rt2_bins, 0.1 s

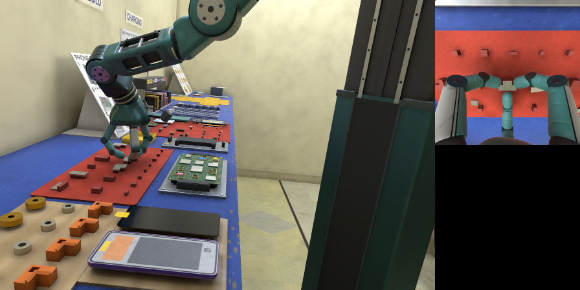R 396 -296 15, 0 0 -100, 81 59 0, 25, tips 0 -21 137, 18 10 136, -18 10 137. Base. Camera 474 457 262, -38 -89 -25, -93 37 9

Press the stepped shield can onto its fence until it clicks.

0 128 128 127 128 128 128 212 128 128 128 128 128 128 128 128 128 128 128 128
